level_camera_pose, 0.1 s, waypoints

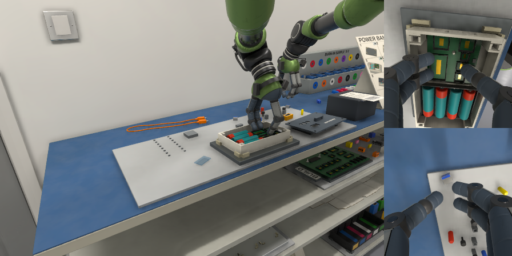R 371 240 934, 3 100 -3, 45 -4 -89, 12, tips 0 -15 145, 12 14 146, -12 14 146. L 191 256 632, -2 100 2, 46 2 -89, 34, tips 0 25 145, 12 -25 147, -12 -25 147. Base. Camera 308, -3 36 93, 100 7 0
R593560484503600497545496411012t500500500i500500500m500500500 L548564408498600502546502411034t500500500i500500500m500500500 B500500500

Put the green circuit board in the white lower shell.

Rt500499500 L548564408499600501546501411019t500490497i500509498m500509498 B499500500
